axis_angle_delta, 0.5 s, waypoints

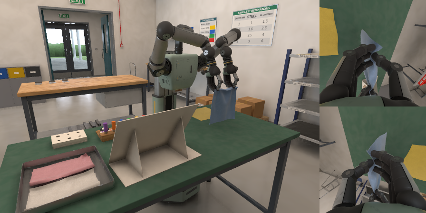R 493 -81 270, 34 0 -94, -94 6 -34, 0, tips 0 -7 143, 23 5 145, 0 11 146, -23 6 145. L 504 85 268, 34 -1 -94, 94 -7 34, 0, tips 0 6 143, 23 -3 145, 0 -11 147, -23 -4 144. Base. Camera 1223 -1125 537, -75 59 -30, 62 78 0

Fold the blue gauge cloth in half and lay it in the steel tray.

right position: -3.2 -3.6 2.2; rotation: -0.29 -0.49 0.82 3.5; gripper: 0.0; thumb: 0.0 0.5 -0.2; index: 0.0 0.0 0.0; middle: 0.0 -0.6 -0.2; ring: 0.0 0.0 0.0
left position: -3.9 -3.6 2.0; rotation: -0.20 -0.55 0.81 3.4; gripper: 0.0; thumb: 0.0 -0.5 -0.2; index: 0.0 0.0 0.0; middle: 0.0 0.7 -0.2; ring: 0.0 0.0 0.0
base: 0.0 0.0 0.0
